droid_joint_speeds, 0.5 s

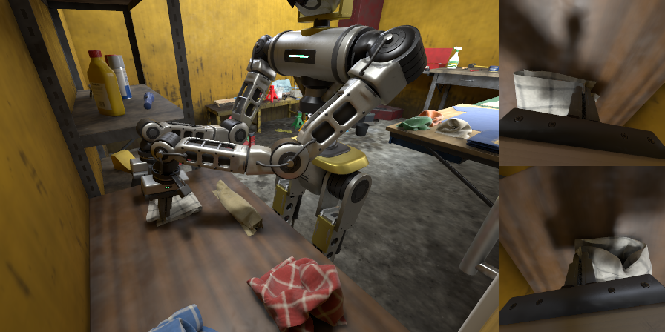R joints 29 -3 -4 79 1 -99 -86, 522 -174 849, 16 4 -99, -99 -2 -16, 3. L joints 40 -14 -35 58 14 -85 -51, 514 -66 849, 17 -16 -97, 99 4 16, 3. Torso joints 483. Base. Camera 580 517 1269, -46 -76 -46, -85 52 -2

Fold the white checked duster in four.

[0.08, 0.01, 0.01, -0.14, 0.01, 0.06, -0.01, 1.00, 0.03, -0.02, 0.00, -0.06, 0.00, 0.03, 0.00, 1.00, 0.000, 0.000, 0.000, 0.000]
